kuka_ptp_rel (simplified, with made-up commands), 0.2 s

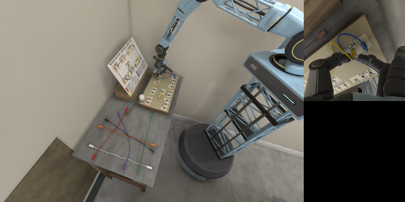R joints 56 75 1 83 -11 23 115, 445 -582 877, -5 -2 -100, -94 -34 5, 17, tips 0 -20 156, 30 122 159, 0 20 160, -30 119 162. Torso joints 841. Base. Camera 820 333 1732, -20 -58 -79, -96 26 6

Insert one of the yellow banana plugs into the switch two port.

PTP_REL {A1 -0.47, A2 -1.79, A3 -0.29, A4 2.99, A5 0.36, A6 -1.23, A7 0.39}
GRIP(28.6)
SET_thumb({thumb_x 0.0, thumb_y -1.8, thumb_z 0.2})
SET_index({index_x 0.0, index_y 1.0, index_z -1.2})
SET_middle({middle_x 0.0, middle_y -1.5, middle_z -0.2})
